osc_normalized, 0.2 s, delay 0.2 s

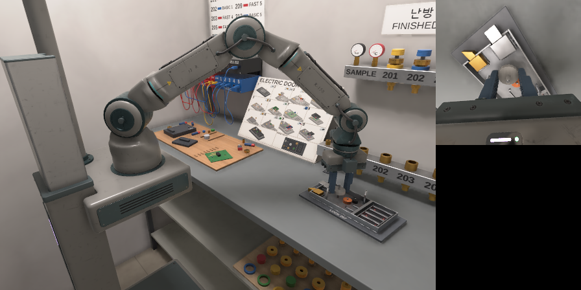R 495 -432 47, 0 0 -100, 81 -59 0, 34. Base. Camera -220 -750 511, 57 72 -40, 77 -64 -5

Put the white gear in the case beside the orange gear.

[0.000, 0.000, -0.027, 0.000, 0.000, 0.000, 0.48, 0.000, 0.000, 0.000]
